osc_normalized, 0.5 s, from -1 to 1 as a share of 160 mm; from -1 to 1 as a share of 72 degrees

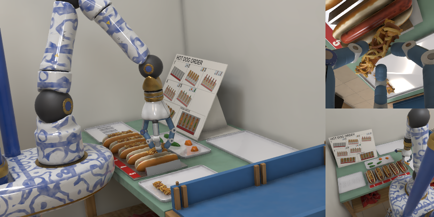R 351 -86 87, 0 -2 -100, 50 -87 2, 34, tips 0 -26 147, 20 14 146, -20 14 146. Base. Camera -300 -1544 609, 41 88 -24, 89 -44 -9

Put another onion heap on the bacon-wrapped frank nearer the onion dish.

[0.012, 0.365, 0.025, 0.000, 0.000, -0.350, 0.73, 0.000, 0.000, 0.000, 0.000, 0.000, 0.000, 0.000, 0.000, 0.000, 0.000, 0.000, 0.000]
